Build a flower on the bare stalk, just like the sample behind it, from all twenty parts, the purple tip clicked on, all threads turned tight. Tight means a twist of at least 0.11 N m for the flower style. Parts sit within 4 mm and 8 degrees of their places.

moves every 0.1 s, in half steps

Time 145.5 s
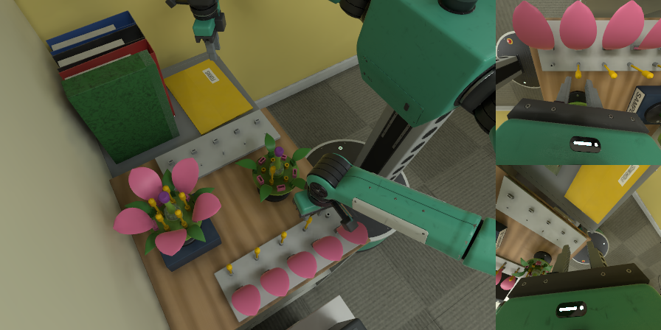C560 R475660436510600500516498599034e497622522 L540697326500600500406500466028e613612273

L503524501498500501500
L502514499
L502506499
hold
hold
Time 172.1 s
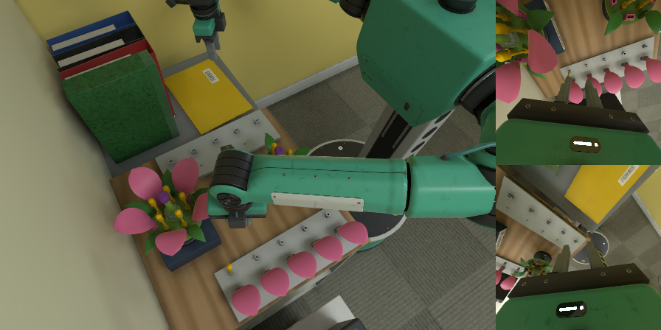C560 R475660436509600500516498599034e497622522 L493671309500600500599500511028e585595296

L475562430501414502500e473564491
L480572441501432502500e473568491
L486576453498452501500e473564495
L491570469498472501500
L497562484498486501500
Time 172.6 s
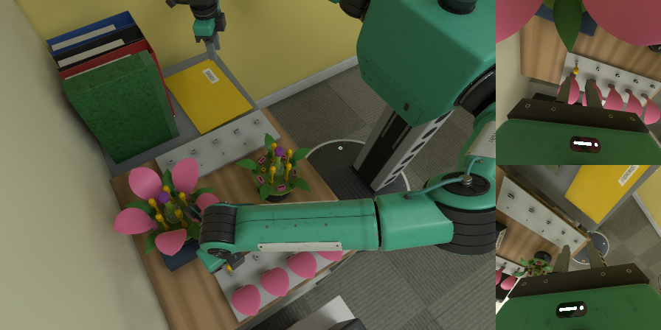C560 R475659436509600500516498599034e497622522 L488690295500600500578500563028e579610294

L502548495
L502534499
L502522499501500502500
L503514501
L504506500
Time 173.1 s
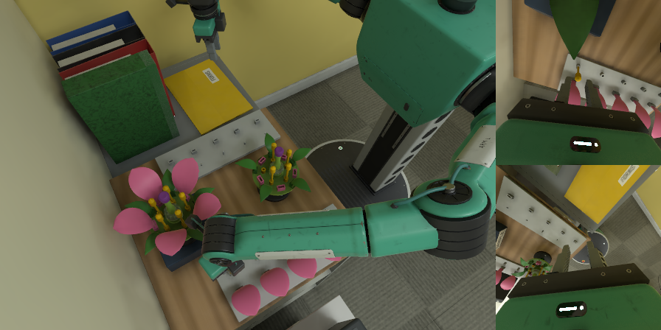C560 R475660436509600500516498599034e497622522 L487699294500600500576500565028e578615294

hold
hold
hold
L502510499
L504524498
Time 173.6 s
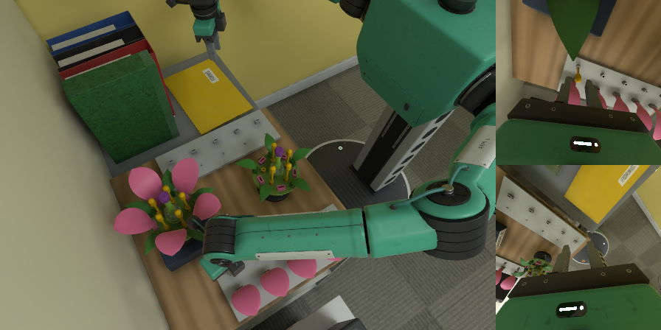C560 R475659436509600500516498599034e497622522 L487701294500600500576500564028e577616294

L504530498
L504528498
L503522501
L502512499
L502504499
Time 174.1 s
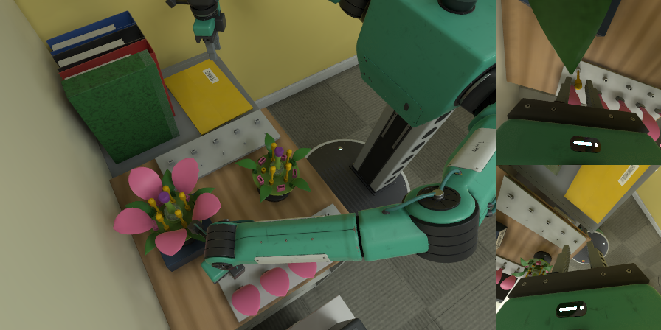C560 R475660436509600500516498599034e497622522 L487707294500600500576500564028e576619294

hold
L504498500500500500472
hold
hold
hold
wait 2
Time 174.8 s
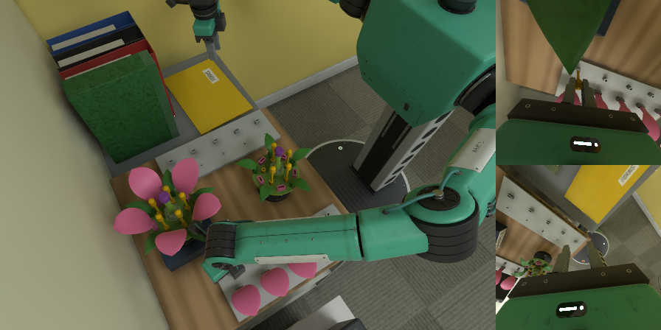C560 R475660436509600500516498599034e497622522 L488708294500600500576500564013e576619294

L502472499
L503444501500502500500
L503412501500512500500
L507394505500526500500
L514392529500546500500
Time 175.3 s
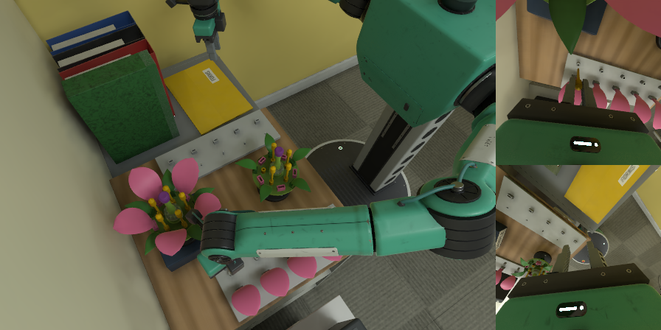C560 R475660436509600500516498599034e497622522 L488691295499600500582501557013e579611293

L521406557499566498500
L529422582499582498500e512454507
L534438597500590500500e514458506
L537454609500592500500
L540466614500594500500
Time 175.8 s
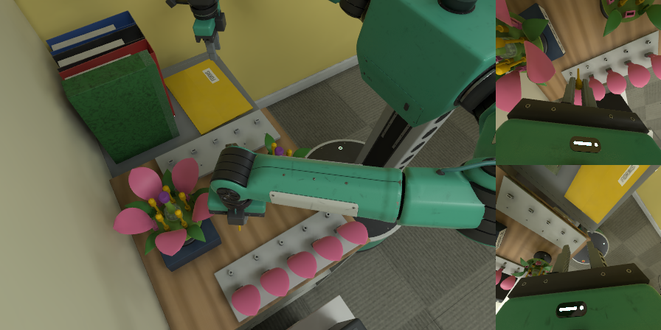C560 R475660436509600500516498599034e497622522 L495671317500600499599500485013e585598294

L541476616500594500500
L541484616500592500500
L540494614501588497500
L538502610501580497500
L534516601500562500500
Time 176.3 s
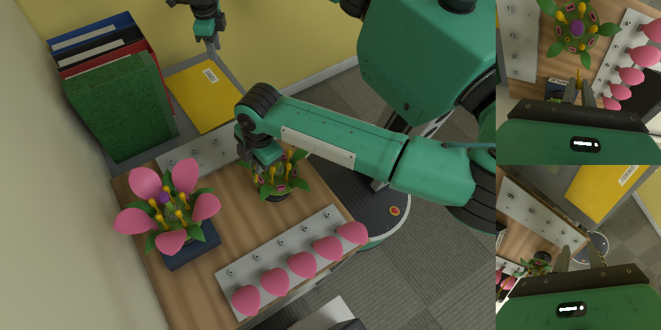C560 R475660436509600500516498599034e497622522 L505668348500600499555499416013e583596297

L531528587500544500500e472506525
L524538564502524499500e474510519
L515542540502510499500
L509540518501504502500
L504534505
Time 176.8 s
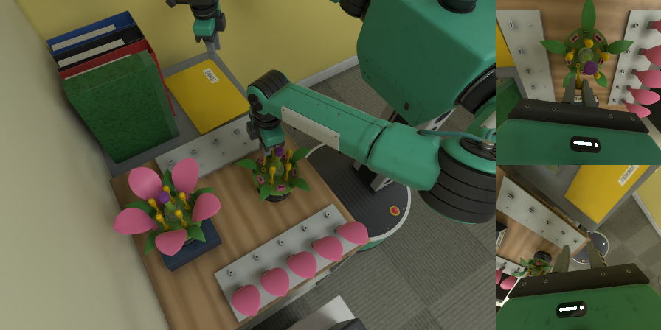C560 R475660436509600500516498599034e497622522 L510678363500600499534499406013e577598302

L504524498
L504514498
hold
L502500499
hold
hold
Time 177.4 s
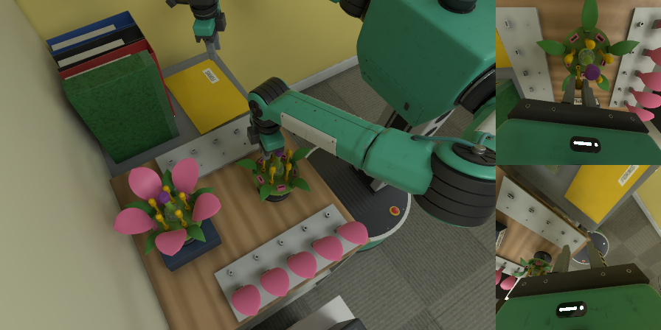C560 R475660436509600500516498599034e497622522 L510682363499600499535499406013e576600301

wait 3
L503504501501500497500
L502508499503500496500
L502510499
L504510498
L504510498
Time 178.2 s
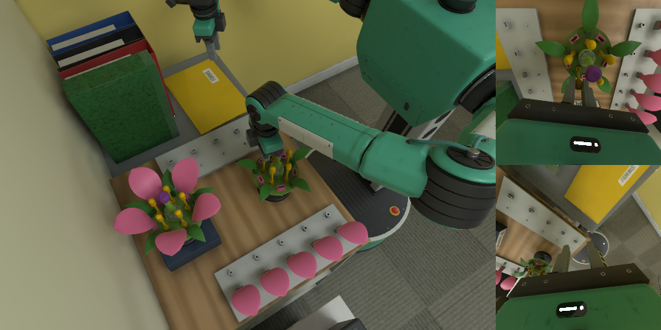C560 R475660436509600500516498599034e497622522 L510685363501600500535500406013e575602301

L502510499
hold
hold
hold
L504508498
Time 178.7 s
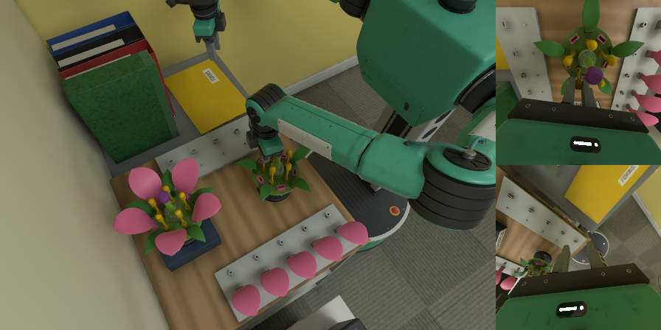C560 R475660436509600500516498599034e497622522 L510686363501600500535500406013e575603301

L504514498
L502512499
L502506499500500500511
hold
L504500500
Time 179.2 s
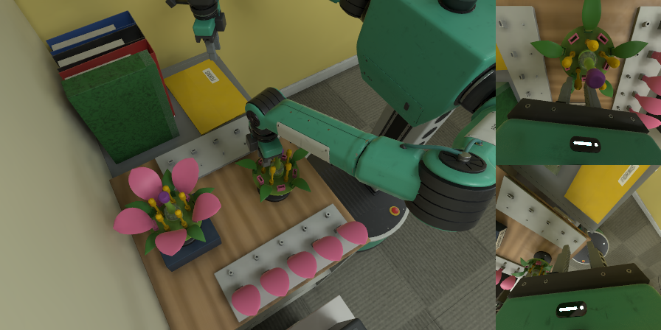C560 R475660436509600500516498599034e497622522 L510689363501600500535500406024e575604301

hold
hold
L502498499
hold
hold
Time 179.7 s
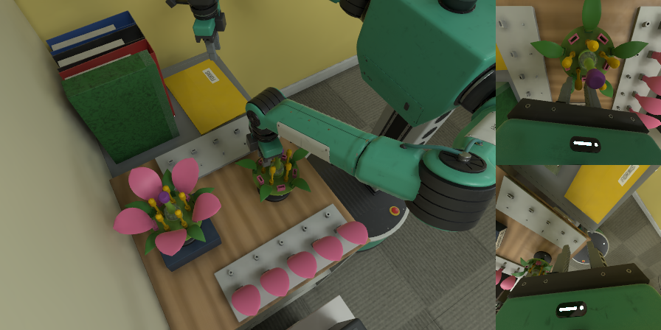C560 R475660436509600500516498599034e497622522 L510689363501600500535500406024e575604301

hold
hold
L504472500
L504444500
L504428498500504500500
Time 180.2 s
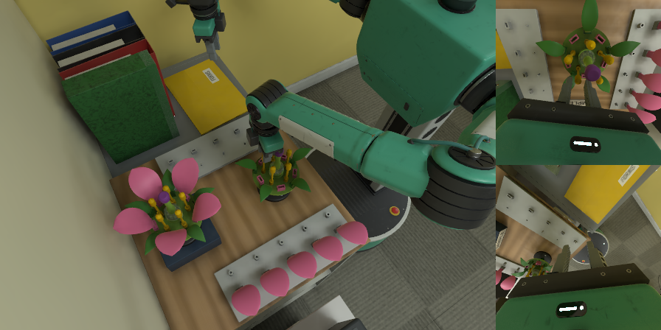C560 R475660436509600500516498599034e497622522 L510681363501600500534500406024e576602301

L509426496500512500500
L532438480500522500500
L559458460500532500540
L583484442500548500540e570498439
L597502430500562500540e586510429
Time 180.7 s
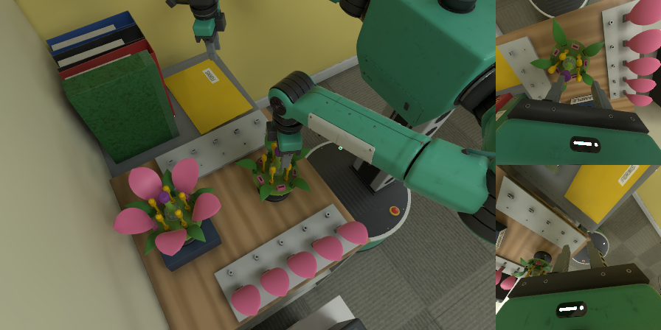C560 R475660436510600500516498599034e497622522 L524670353500600500503500400064e588596292

L603514428500570500519e593524426
L604522430500572500500e596536429
L602534430499574498500e597542435
L598546432499574498500e599548443
L594556437500570500500e600556449
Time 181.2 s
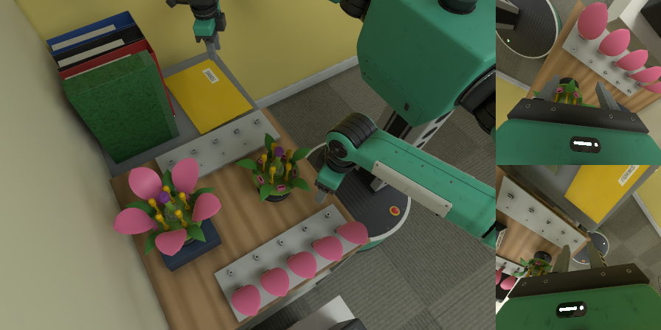C560 R475660436509600500516498599034e497622522 L550679335500600500439500420073e615605274

L587566442500566500500e593556459
L572576452499554498500e573552471
L553580463499538498500e549548483
L533574477499522498500
L519564489500512500500
